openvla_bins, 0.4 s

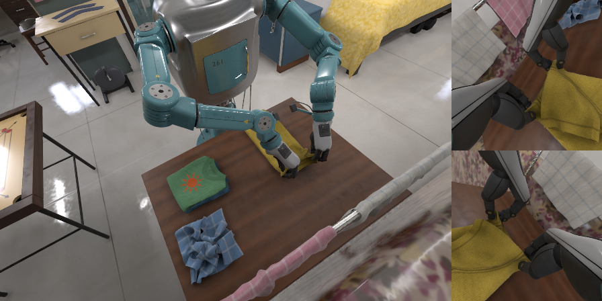R 206 69 729, 10 56 82, 73 52 -45, 0, tips 16 42 123, 22 56 125, 4 56 125. L 318 15 751, 12 56 82, -9 -82 57, 1, tips 17 -40 123, 21 -57 125, 4 -55 124. Base. Camera 1430, -12 -58 -81

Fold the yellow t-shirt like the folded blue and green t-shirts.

119 102 115 128 128 128 0 128 128 128 128 128 128 128 128 128 118 102 115 128 128 128 0 128 128 128 128 128 128 128 128 128 128 128 128
